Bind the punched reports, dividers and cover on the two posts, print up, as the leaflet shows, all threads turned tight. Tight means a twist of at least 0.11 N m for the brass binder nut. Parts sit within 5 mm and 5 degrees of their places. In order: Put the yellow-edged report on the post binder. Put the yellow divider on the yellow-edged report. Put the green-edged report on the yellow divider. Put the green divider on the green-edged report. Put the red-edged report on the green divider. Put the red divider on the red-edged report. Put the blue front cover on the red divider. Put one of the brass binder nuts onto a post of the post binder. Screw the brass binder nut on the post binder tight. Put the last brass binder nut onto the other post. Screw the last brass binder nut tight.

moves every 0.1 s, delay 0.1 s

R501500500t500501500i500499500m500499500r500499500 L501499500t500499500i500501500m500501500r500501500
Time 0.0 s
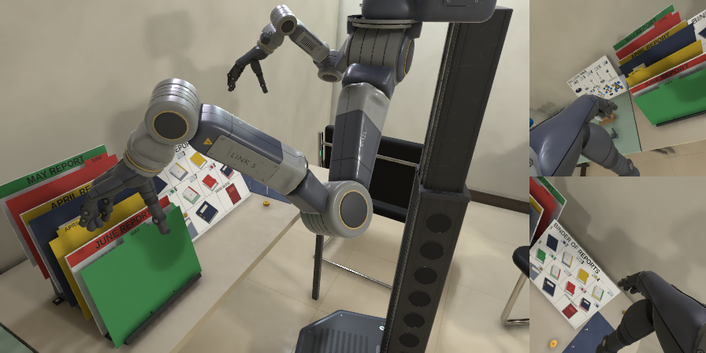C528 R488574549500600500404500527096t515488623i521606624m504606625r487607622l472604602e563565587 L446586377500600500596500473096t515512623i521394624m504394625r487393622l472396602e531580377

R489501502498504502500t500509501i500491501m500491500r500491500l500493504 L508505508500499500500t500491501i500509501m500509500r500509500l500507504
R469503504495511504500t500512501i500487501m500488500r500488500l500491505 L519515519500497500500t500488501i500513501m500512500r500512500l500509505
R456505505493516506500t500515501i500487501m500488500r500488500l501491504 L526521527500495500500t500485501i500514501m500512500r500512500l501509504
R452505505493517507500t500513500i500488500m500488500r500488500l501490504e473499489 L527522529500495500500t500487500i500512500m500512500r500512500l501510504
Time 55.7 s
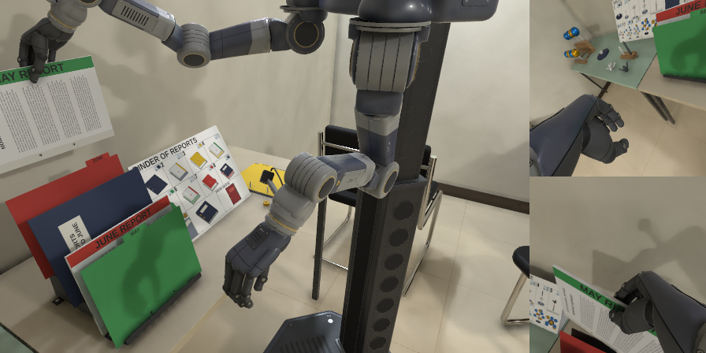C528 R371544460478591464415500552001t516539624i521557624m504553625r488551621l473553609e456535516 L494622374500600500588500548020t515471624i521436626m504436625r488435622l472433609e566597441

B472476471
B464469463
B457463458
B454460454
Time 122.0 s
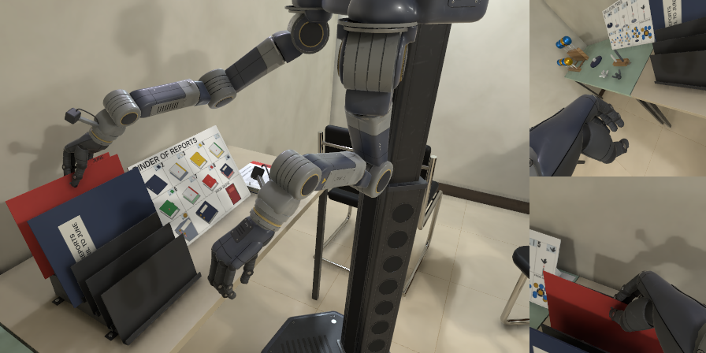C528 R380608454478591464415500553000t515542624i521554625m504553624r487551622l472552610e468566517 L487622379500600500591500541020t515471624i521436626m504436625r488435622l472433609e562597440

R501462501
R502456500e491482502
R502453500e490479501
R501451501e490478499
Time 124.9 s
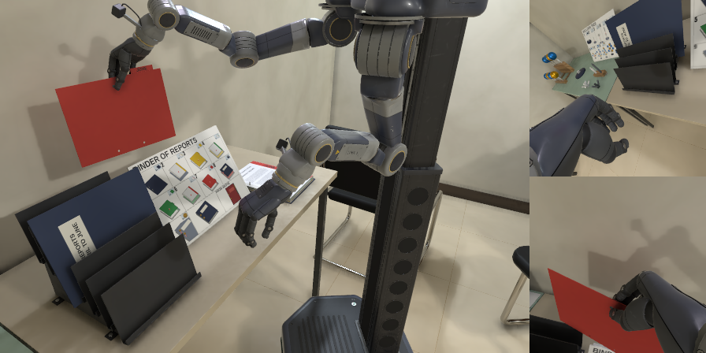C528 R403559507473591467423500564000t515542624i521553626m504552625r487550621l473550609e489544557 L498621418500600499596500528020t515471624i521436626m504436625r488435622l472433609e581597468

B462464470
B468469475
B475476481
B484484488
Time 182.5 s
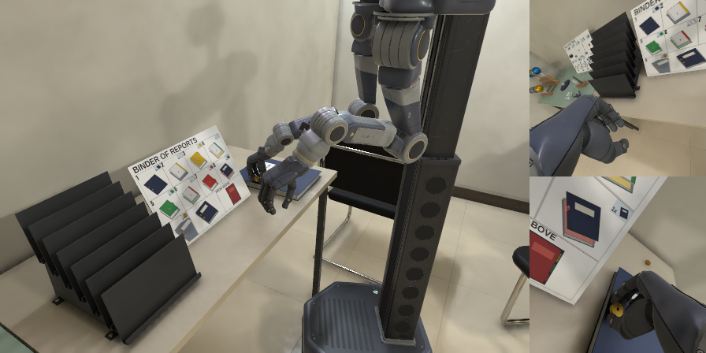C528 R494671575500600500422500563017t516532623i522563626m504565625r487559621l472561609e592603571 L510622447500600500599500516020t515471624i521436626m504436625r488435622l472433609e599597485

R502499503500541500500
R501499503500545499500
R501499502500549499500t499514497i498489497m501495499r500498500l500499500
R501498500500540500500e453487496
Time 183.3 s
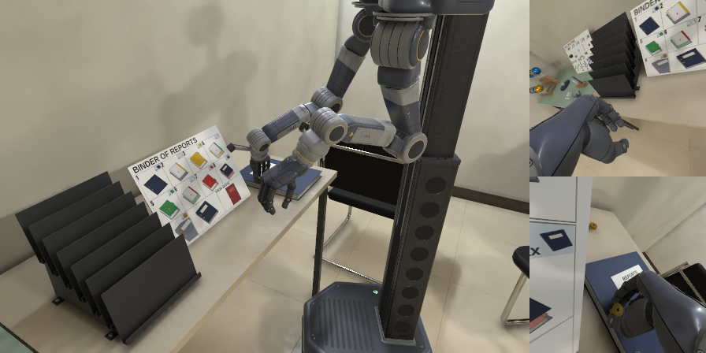C528 R493671576500600501501499600017t515531624i521562626m504565625r487557621l472560609e560596581 L510622447500600500599500516020t515471624i521436626m504436625r488435622l472433609e599596485

R502499499500499500500t500503499i500497499m500498499
R502499499500497500500t499501500i500499500m501500500
R502499499499495500500t499499500i500501500m500502500r500502500l500502500
R503499500499495500500t499498500i500502500m500503500r500503500l500503500
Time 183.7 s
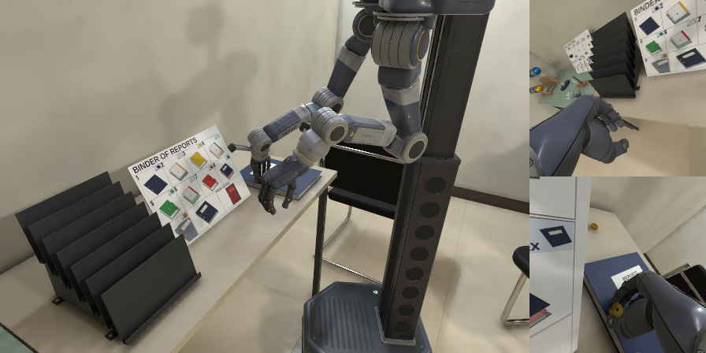C528 R493671576500600501498499600019t516530624i522564626m504565626r487558621l472560609e561596581 L510622447500600500599500516020t515471624i521436626m504436625r488435622l472433609e599597485

R503500500500485500500t500496500i500503500m500504500r500505500l500505500
R503501500500467500500t500495500i500505500m500504500r500509500l500509500
R502501499500456500500i499505499m500501500r500509500l500509500
R501500498500454500500i499502499e556512480
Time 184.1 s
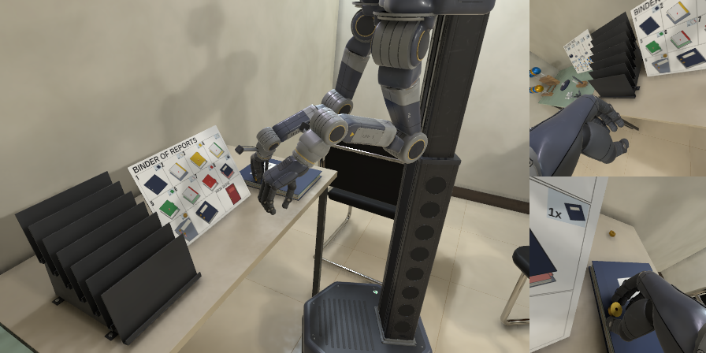C528 R494671576501600500465500593028t515526624i522568626m504570626r487565621l472568609e570599583 L510622447500600500599500516020t515471624i521436626m504436625r488435622l472433609e599597485

R501499498500457500500
R501498498500463501500
R500498499500467502500
R500499500500468501500
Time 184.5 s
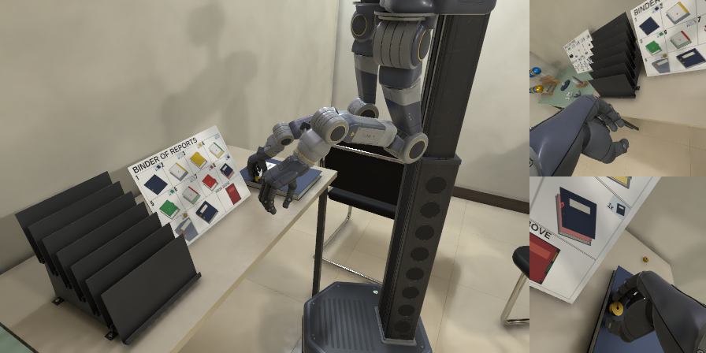C528 R494671575501600499418501557030t515525624i521569625m504569626r487570621l472572609e591603572 L510622447500600500599500516020t515471624i521436626m504436625r488435622l472433609e599597485

R501500501501469501500
R501500501501469501500
R502500501500469500500
R502499500500468500500
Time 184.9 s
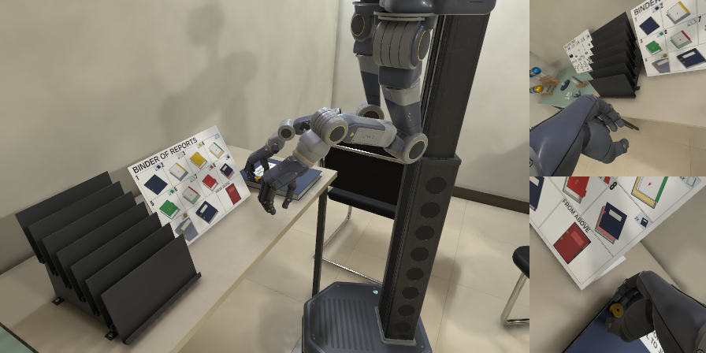C528 R494671576500600500401500514030t515525624i521569625m504569626r487570621l472572609e595602563 L510622447500600500599500516020t515471624i521436626m504436625r488435622l472433609e599597485

R501499500500466501500
R500499499500464501500
R501499500500459500500
R501499500500453500500e474496541
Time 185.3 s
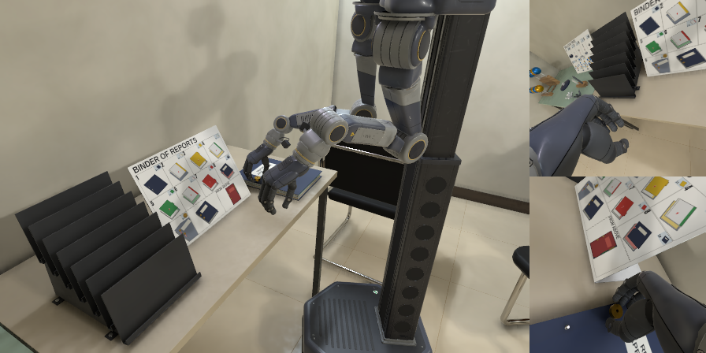C528 R494671576500600500407500463030t515525624i521569625m504569626r487570621l472572609e592603569 L510622447500600500599500516020t515471624i521436626m504436625r488435622l472433609e599597485

R501499500500451500500
R501499499500455500500t500506500i500496500m500494500r500495500l500495500
R501499501500471500500
R501499500499487500500t500506500i500496500m500494500r500495500l500495500
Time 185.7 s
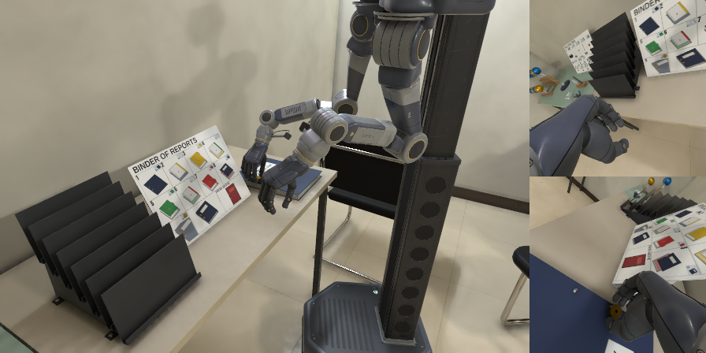C528 R494671576500600500453500412023t516528625i521566625m504565626r487566622l472568609e576599589 L510622447500600500599500516020t515471624i521436626m504436625r488435622l472433609e599597485

R502499499499494500500t499500499i500496500r500496500l500496500
Rt499503499i501500500m500499499r500495500l500495500
R501500499500504500500t500509498i500498499m500498499
R500500499501513500500t501516496i500495498m500497498
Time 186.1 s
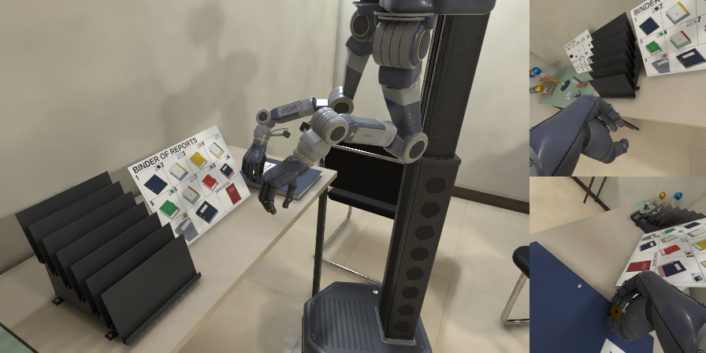C528 R495671576500600500457499410021t515528624i521564625m504562625r487561622l472563609e575598590 L510622447500600500599500516020t515471624i521436626m504436625r488435622l472433609e599596485

R500499499501523500500t501518494i500493498m500496498
R500499498500532500500t501517495m500495499r500499500l501499500
R500499498500541500500m500494498
R500499498500546500500l500499500
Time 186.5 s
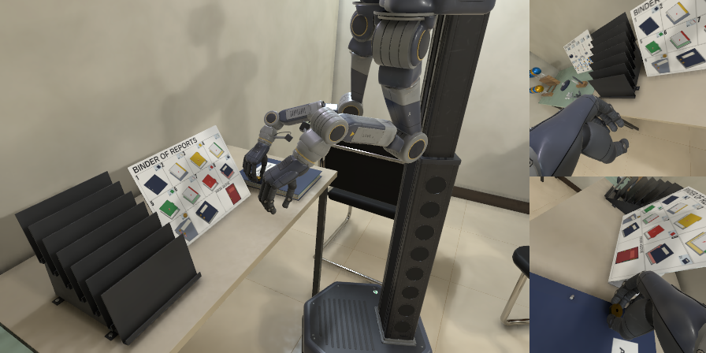C528 R495671576500600500426500433016t516531624i521561624m504563625r487559621l473561609e582601582 L510622447500600500599500516020t515471624i521436626m504436625r488435622l472433609e599597485

R500499498500543501500i499495499
R500499499501539501500
R500499499501536500500
R500499499500533500500
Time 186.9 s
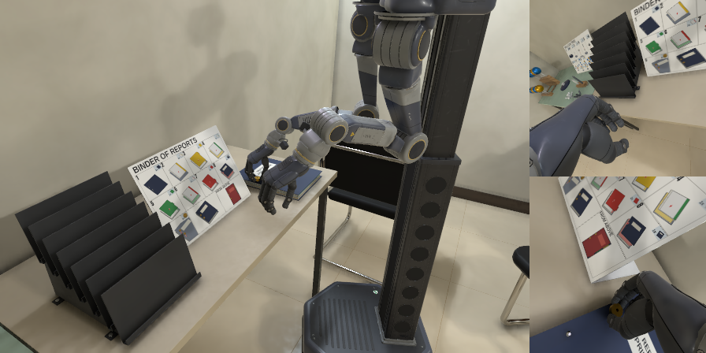C528 R494671576500600500401500488016t515532624i521562625m503563625r487559621l472561609e593603567 L510622447500600500599500516020t515471624i521436626m504436625r488435622l472433609e599597485

R500499499500531500500
R500500499500531500500
R500500499500531500500t501513496
R501499499501530500500
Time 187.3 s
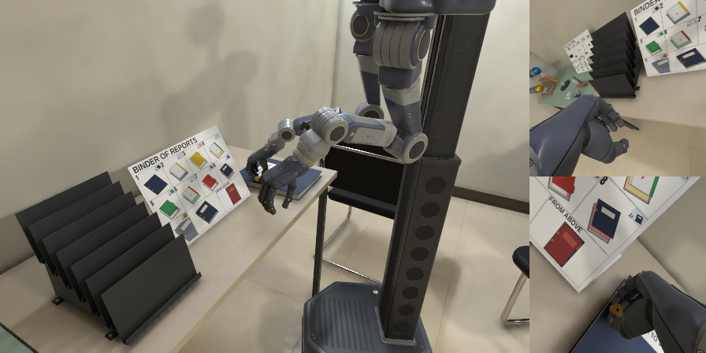C528 R494671576500600499406501535016t515532624i521562625m503563625r487559621l472561609e595603564 L510622447500600500599500516020t515471624i521436626m504436625r488435622l472433609e599597485

R501500499501531500500
R501500500500535500500e474499533
R501500501500539500500
R502500501500542499500
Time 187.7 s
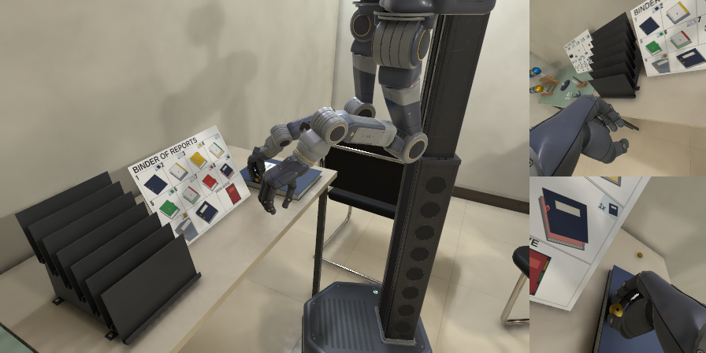C528 R494671576500600500440500580016t516532624i521562625m503563625r487559621l472561609e584602577 L510622447500600500599500516020t515471624i521436626m504436625r488435622l472433609e599596485

R501500501500546499500
R501499500500536500500t499512496
R502498499500517500500
hold
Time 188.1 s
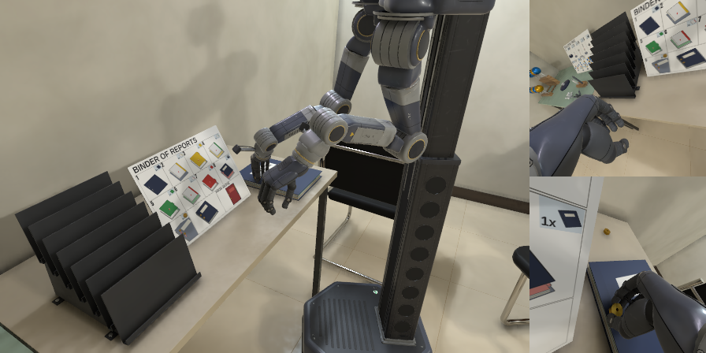C528 R494671576500600500485500599016t516532624i521563625m503563625r487559621l472561609e567599580 L510622447500600500599500516020t515471624i521436626m504436625r488435622l472433609e599596485

hold
Rm501493497
R502499500500497500500t499505499i500497499m501497499
R502499500500495500500t500499500i500501500m499500500
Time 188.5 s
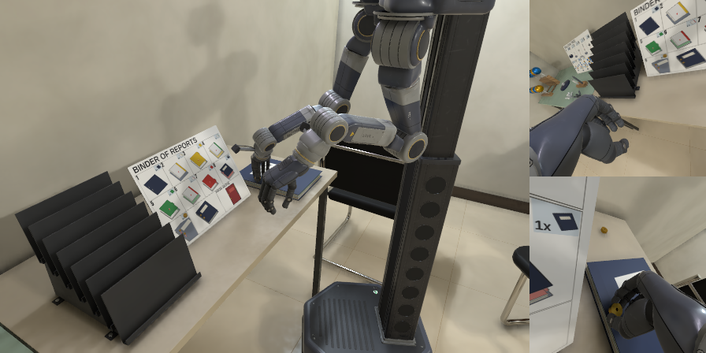C528 R494671576500600500485500599016t516532624i521563625m504563625r487559621l472561609e567599580 L510622447500600500599500516020t515471624i521436626m504436625r488435622l472433609e599596485

R502499500500495500500t500499500i500502500m499502500r500502500l500502500
R502500500500492500500t499498500i500503500m500503500r500504500l500504500
R502501500500474500500t499497500i500503500m500504500r500505500l500505500
R502501499499457500500t499496500i500503500m500504500r500504500l500504500
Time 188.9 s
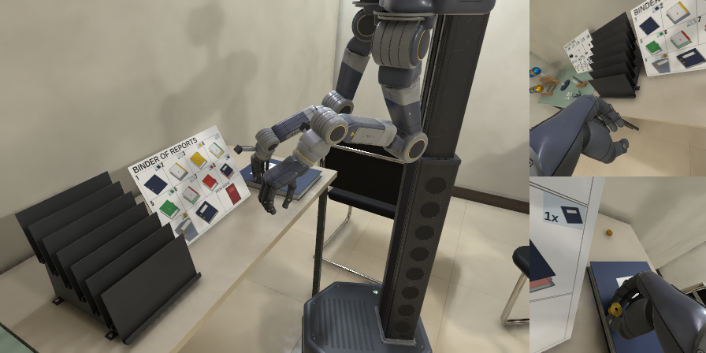C528 R494671576500600500472500596021t517529624i521566625m503566626r487562621l472564609e570599581 L510622447500600500599500516020t515471624i521436626m504436625r488435622l472433609e599596485

R501498499499456500500i500501500
R500498498500461501500r500503500l500502500
R499498498501464501500r500502500l500502500
R500498499501466501500
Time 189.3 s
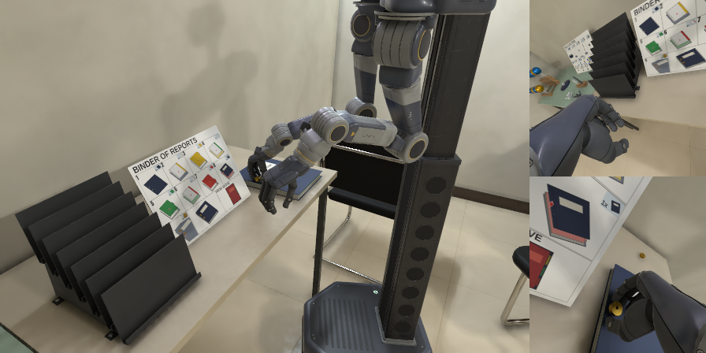C528 R495672576502600500418501557027t516526624i521567625m503569626r487566621l472568609e592603569 L510622447500600500599500516020t515471624i521436626m504436625r488435622l472433609e599596485

R500499500500469501500i500501500r500503500l500504500
R501499501500470501500t500499500m501500500
R502499501500470501500t499499500
R502499501500469501500
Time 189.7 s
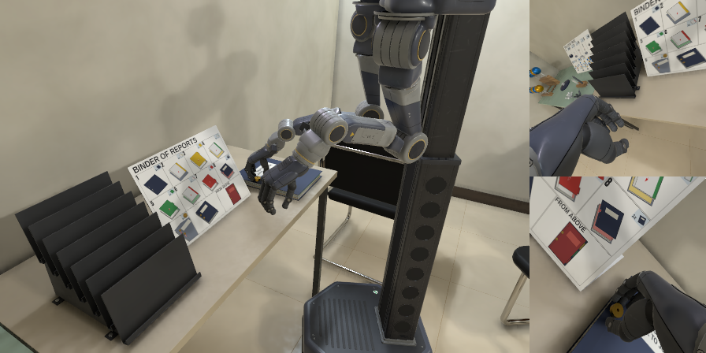C528 R494671576501600500402501520028t516526624i521568625m504569626r487569621l472571609e595602564 L510622447500600500599500516020t515471624i521436626m504436625r488435622l472433609e599596485

R501499500501469501500
R500499499500467500500
R501500499500461500500
R501499500500455501500
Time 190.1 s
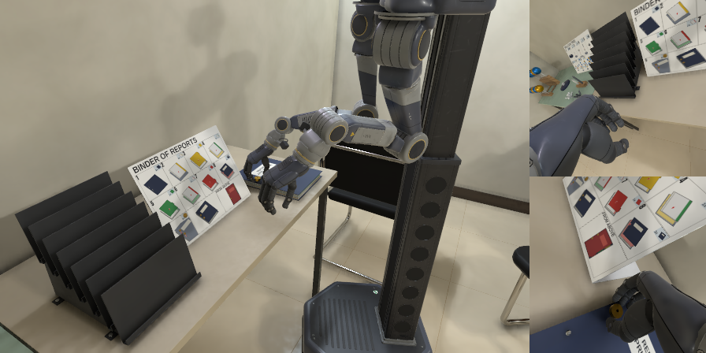C528 R494671576501600500404501472029t515525624i521568625m504569626r487569622l472571609e593603567 L510622447500600500599500516020t515471624i521436626m504436625r488435622l472433609e599596485

R501499500500450500500
R501499500500448500500t500501500i500499500m500498500r500498500l500498500
R501499501499461500500t500505500i500496500m500494500r500495500l500495500
R501499500499481500500l500495500
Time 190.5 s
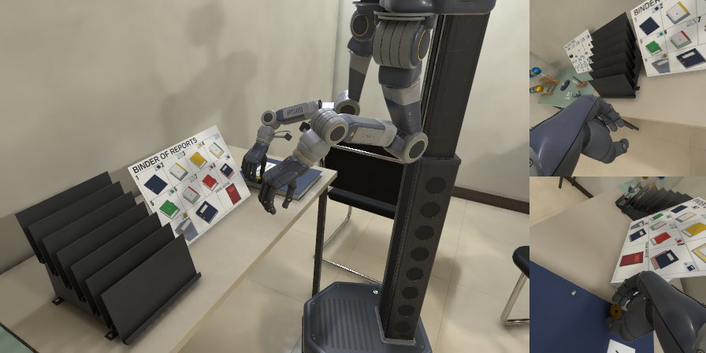C528 R494671576499600501446500416027t515526624i521568625m504568626r487568622l472570609e580600585 L510622447500600500599500516020t515471624i521436626m504436625r488435622l472433609e599596485

R502499499500492500500t500499500i500496500m500495500r500495500l500495500
R502499498500495500500t500502499i500501500m500499499r500495500l500495500
R501500498500501500500t500507498i500499499m500499499
R500500499500509500500t501514497i500496499m500498499
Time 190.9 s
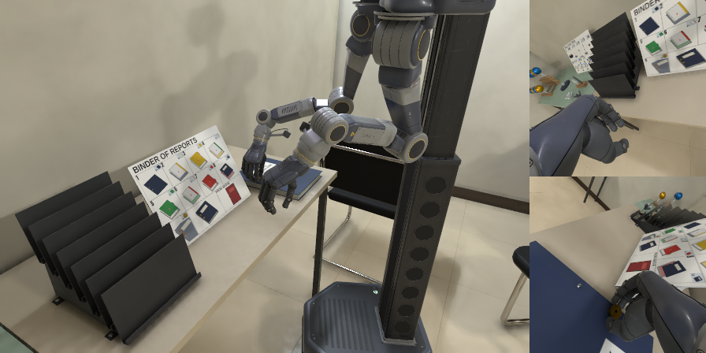C528 R495671576500600500456500410022t515527624i521565625m504563625r487561622l472563609e575599589 L510622447500600500599500516020t515471624i521436626m504436625r488435622l472433609e599596485

R501500499500519500500t501518495i500493498m500497499
R501499498500529500500
R500499498500538500500t501516496i499494499m500496499r500499500l500498500
R500499497500545500500t502515496
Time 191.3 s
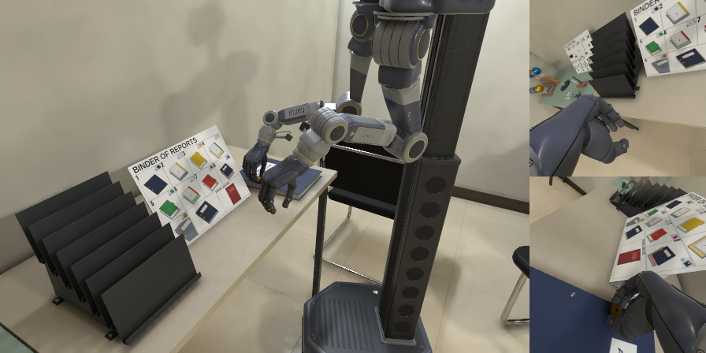C528 R495671576500600500430500428017t515530624i521562624m504563625r487560622l472562609e581601583 L510622447500600500599500516020t515471624i521436626m504436625r488435622l472433609e599596485

R500499498500545500500m500495498r500499500
R500499499500540500500t503516495i500493498m500494498r500498500
R500500499501537500500l500499500
R500500499501534500500m501493498
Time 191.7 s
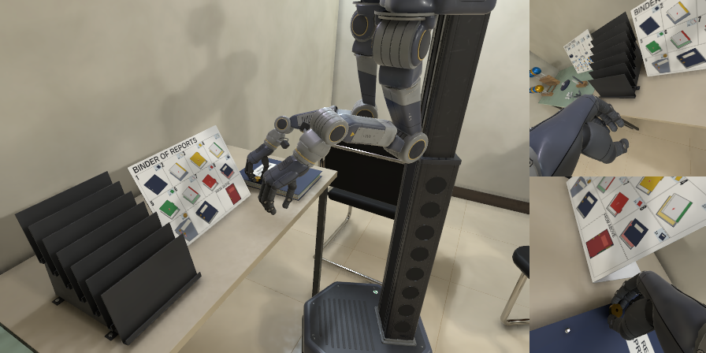C528 R494671576500600500401500483016t514531624i521562625m503563625r487558622l472560609e592603568 L510622447500600500599500516020t515471624i521436626m504436625r488435622l472433609e599596485

R500499499500532500500
R501500499500531500500
R501500498500531500500
R501500498500531500500
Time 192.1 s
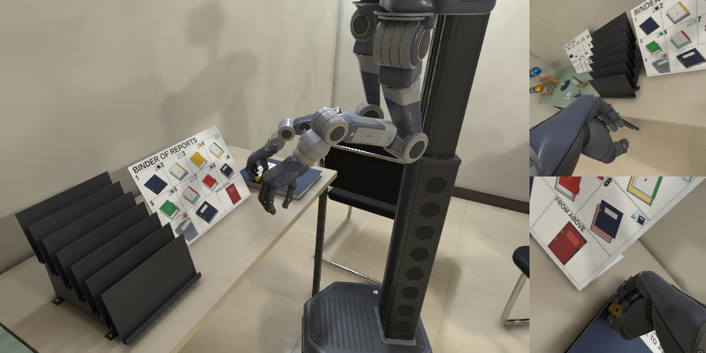C528 R494671576501600500406501535016t515531624i521562625m504563626r487558621l472560609e595602565 L510622447500600500599500516020t515471624i521436626m504436625r488435622l472433609e599596485

R501500499501531500500
R501500499501533500500
R501500499500537500500e467498535
R501500500500541500500
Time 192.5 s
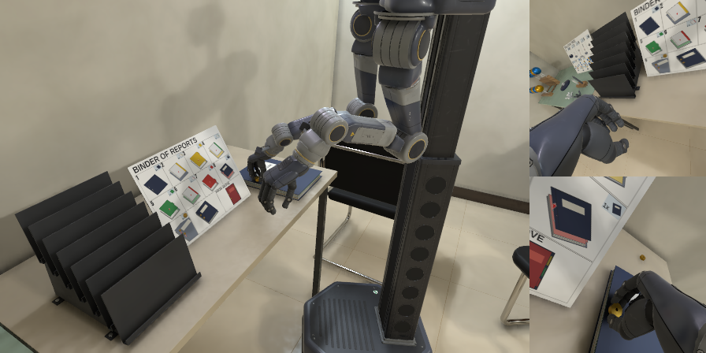C528 R494671576501600500429500571016t515532624i521562625m504563626r487558621l472560609e590603571 L510622447500600500599500516020t515471624i521436626m504436625r488435622l472433609e599596485

R501500501500545500500
R501499501500542500500
R501499500500525500500
hold
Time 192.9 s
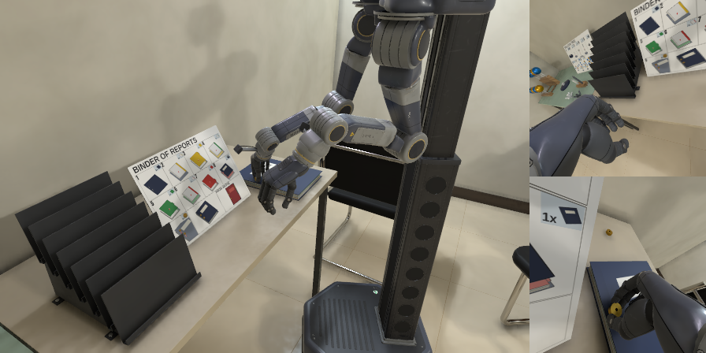C528 R494671576500600500482500598016t516531624i521562625m504563626r487558621l472560609e570599580 L510622447500600500599500516020t515471624i521436626m504436625r488435622l472433609e599596485

Rt502511497i499493498m500494497
hold
Rt501507498i499495498m500496498
R501499499500497500500t499502499i500499499m500499500
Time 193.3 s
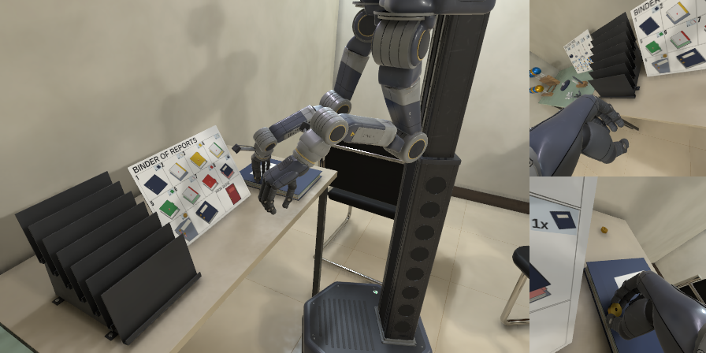C528 R494671576500600500485500599017t517531624i521563625m504562625r487558621l472560609e568599580 L510622447500600500599500516020t515471624i521436626m504436625r488435622l472433609e599596485

R501499499500496500500t499499500i500501500m500502501r500501500l500501500
R500499499500495500500t499498500i501502500m500503500r500503500l500503500
R500500500500489500500t499497500i500503500m500504500r500504500l500504500
R501501500500471500500t499496500i500503500m500504500r500505500l500505500
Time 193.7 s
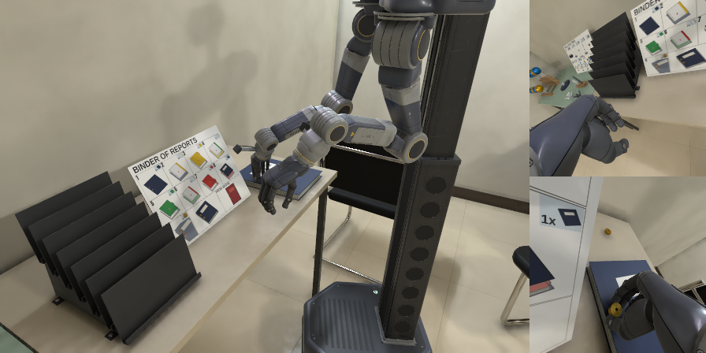C528 R494671576500600500474500597022t516528624i521566625m504565625r487560621l472562609e571600580 L510622447500600500599500516020t515471624i521436626m504436625r488435622l472433609e599596485

R502500499500457500500m500504500r500506500l500506500
R502498498500456500500i500502500r500508500l500508500
R501498498500461501500
R500499499500464501500
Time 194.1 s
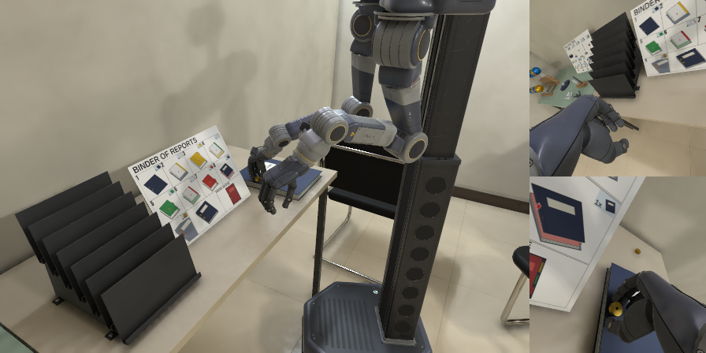C528 R494671576501600499423501564028t516525624i521568625m504569625r487569621l472571609e590603572 L510622447500600500599500516020t515471624i521436626m504436625r488435622l472433609e599596485

R500499500500467501500
R500499501501469501500
R501499501501469501500
R502500501500469501500
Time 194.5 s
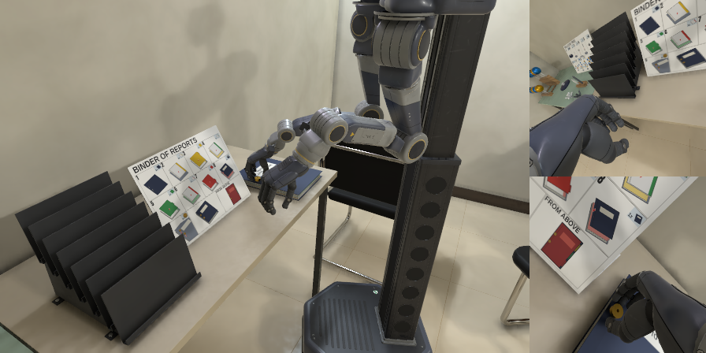C528 R494671575501600500404501527029t516525624i521569625m504569625r487570622l472572609e595602565 L510622447500600500599500516020t515471624i521436626m504436625r488435622l472433609e599596485

R502500501500469500500
R502499500500468500500m500499500
R501499499500465500500
R501499500500459501500
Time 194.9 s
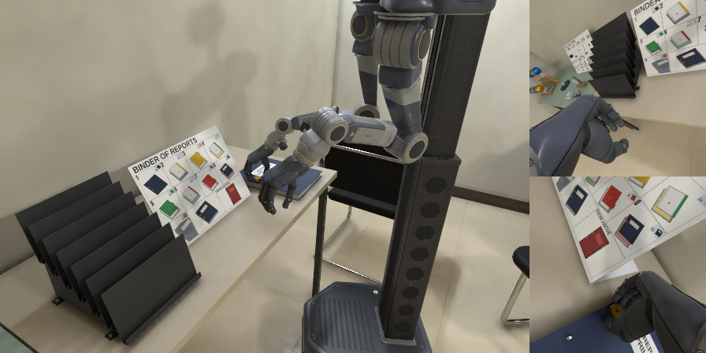C528 R494671576501600500404501473029t516525624i521569625m504569625r487570622l472572609e592603569 L510622447500600500599500516020t515471624i521436626m504436625r488435622l472433609e599596485

R501500499500453501500
R501499500500449500500t499500500
R501499500500451500500t499504500i500496500m500495500r500495500l501495500
R501499500499468500500
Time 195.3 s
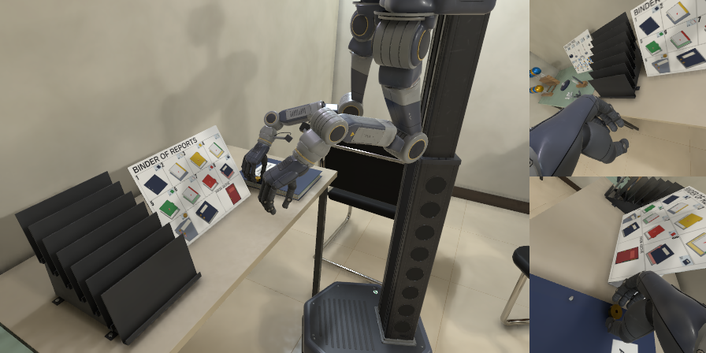C528 R494671576500600501438500421028t515525624i521569625m504568625r487569622l472571609e582601581 L510622447500600500599500516020t515471624i521436626m504436625r488435622l472433609e599596485

R502499499499486500500t500499500i500496500m500495499r500495500l500495500
R502499499500494500500i500496500m500497500r500496500l500496500
Rt500503500i499500500m500499500r500495500l500495500
R501500499500504500500t501510498i500498499m500499499r500499500l500499500
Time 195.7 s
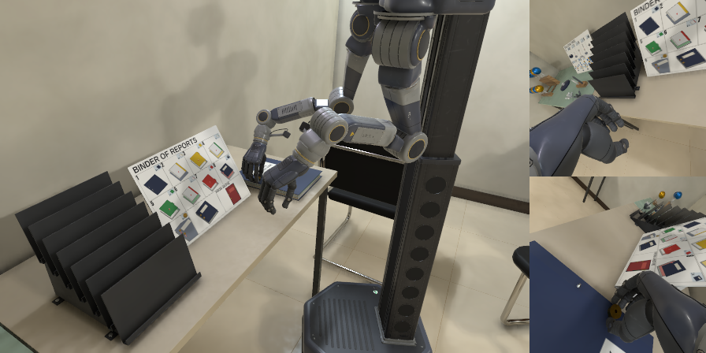C528 R495671576500600500458500409022t515526624i521563625m504562625r487562622l473564609e575598589 L510622447500600500599500516020t515471624i521436626m504436625r488435622l472433609e599596485

R500500499500513500500t501516496i500495498m500497498r500497500l500497500
R501500499500523500500t501517495i500493498m500497499
R501499498500533500500t502517495m500497499
R500499497500541500500t502515496m500496499
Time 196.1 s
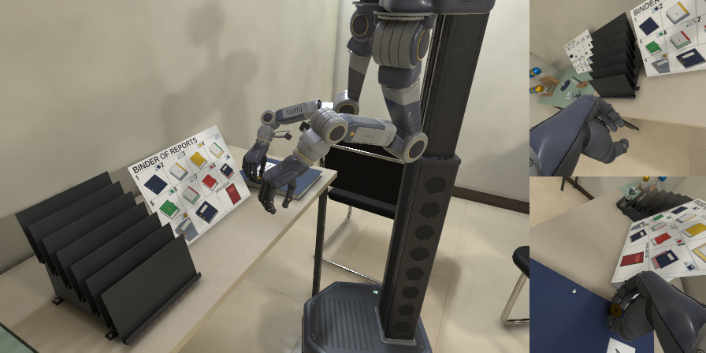C528 R495671576500600500437500423018t514529623i521562624m504562624r487559622l472561609e579600585 L510622447500600500599500516020t515471624i521436626m504436625r488435622l472433609e599596485

R500499497500545500500
R500499498500543500500
R500500498501539500500t503516495i499493498m501495498r500499500l500499500
R500500499501536500500t503516496m501494498
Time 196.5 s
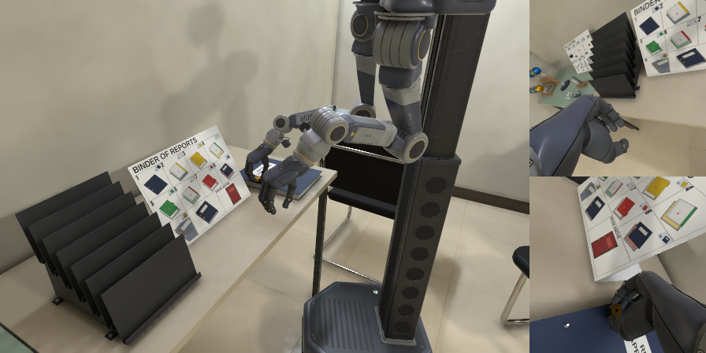C528 R494671576500600500403500475017t514530624i521562624m504562625r487559622l472561609e591603569 L510622447500600500599500516020t515471624i521436626m504436625r488435622l472433609e599596485

R500499499500533500500
R500499498500531500500
R500500498500531501500
R500500499500531501500
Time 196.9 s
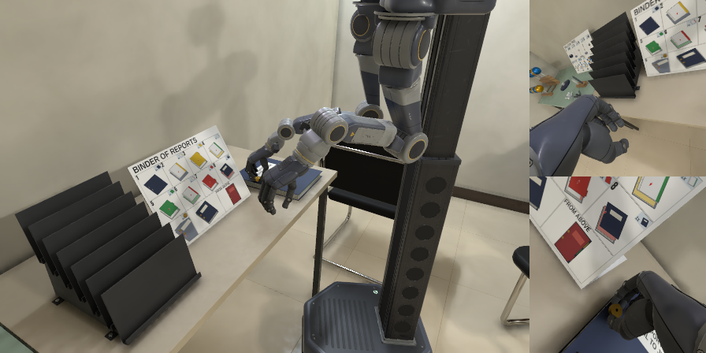C528 R494671576501600500403501523017t514530624i521562625m504562625r487558622l472560609e595602565 L510622447500600500599500516020t515471624i521436626m504436625r488435622l472433609e599596485

R500500499500531500500
R500500499501532500500
R501500499501536500500e474500531
R501500500500540500500
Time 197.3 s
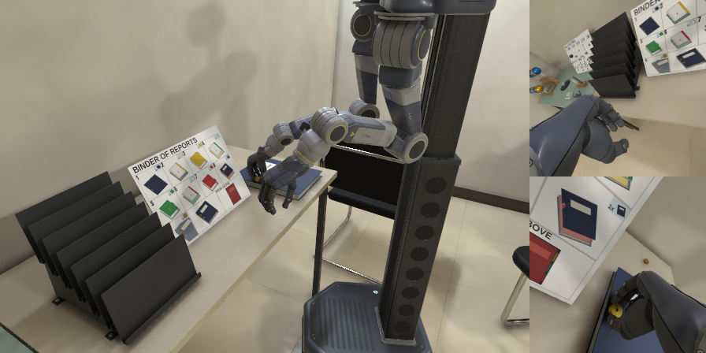C528 R494671576501600500424500565017t514531624i521562625m504563625r487558622l472560609e592603570 L510622447500600500599500516020t515471624i521436626m504436625r488435622l472433609e599596485

R501500501500544500500
R501500501500546500500
R501499500501534500500
R501499500500515500500
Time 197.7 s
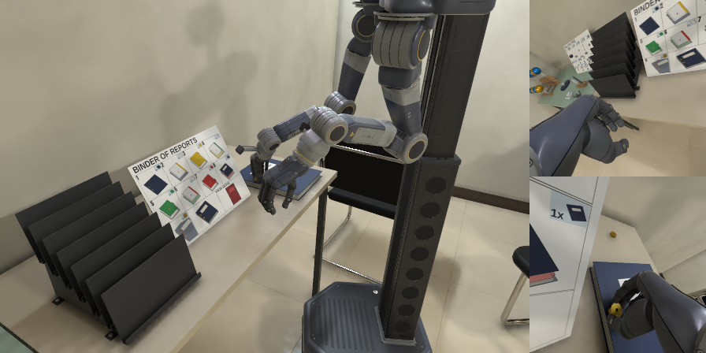C528 R494671576500600501482499598017t516531624i521562625m504563625r487558622l472560609e568599580 L510622447500600500599500516020t515471624i521436626m504436625r488435622l472433609e599597485

R501499500t502510497i500494498
Rt501508498i500494499
Ri500495499m500494498
R501499499500498500500t500504499i500498499m500498499
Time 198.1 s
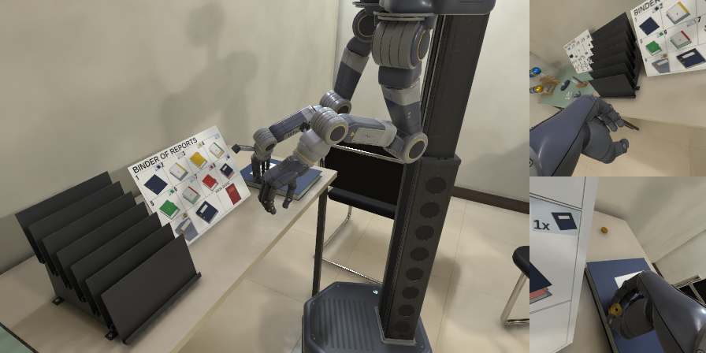C528 R494671576500600500485500599017t516531624i521563625m504562625r487558622l472560609e568599580 L510622447500600500599500516020t515471624i521436626m504436625r488435622l472433609e599597485

R501500499500496500500t499500500i499500500m500501500
R501500500500496500500t500499500i500502500m500502500r500502500l500502500
R501499500500495500500t500497500i500503500m500503500r500504500l500504500
R501500500500481500500t500497500i500504500m500504500r500505500l500505500
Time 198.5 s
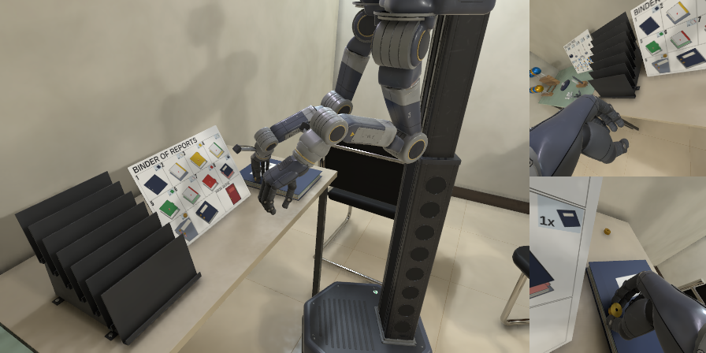C528 R494671576500600500480500598021t516529624i521565625m504564625r487559622l472561609e569599580 L510622447500600500599500516020t515471624i521436626m504436625r488435622l472433609e599597485

R502501500500461500500t500497500
R502500499500455500500t500498500i500501500m500503500r500508500l500508500
R501498498500459501500
R501498498500463501500m500501500
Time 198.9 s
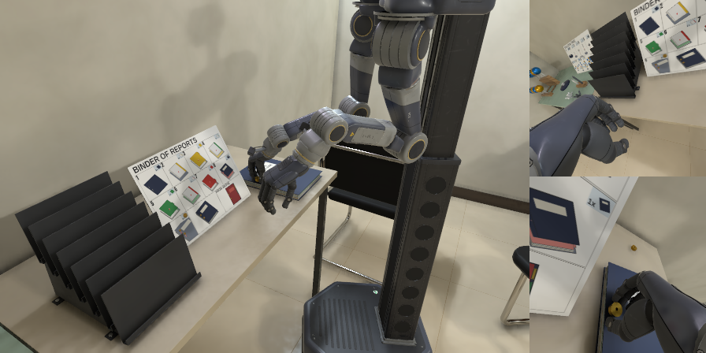C528 R494672576501600499428501569028t516526624i521568625m504569625r487568622l472570609e589603573 L510622447500600500599500516020t515471624i521436626m504436625r488435622l472433609e599597485

R500499499501466501500t499499500i500501500
R500499500501468501500
R501499501500470501500
R502499501500470501500
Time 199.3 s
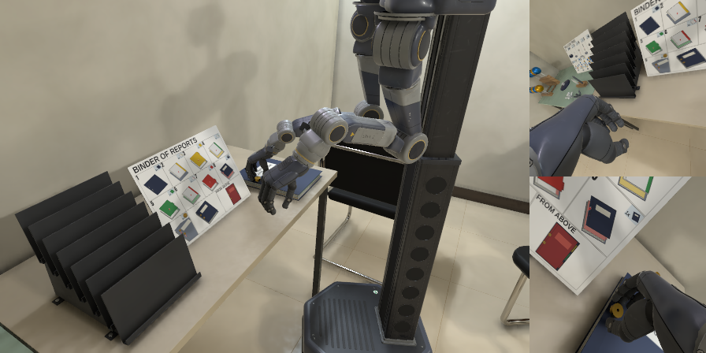C528 R494671575500600500404501528029t515525624i521569625m504569625r487570622l472572609e595603564 L510622447500600500599500516020t515471624i521436626m504436625r488435622l472433609e599597485

R502500500501469500500
R501500500501469500500
R501500500500468500500
R501499499499463500500
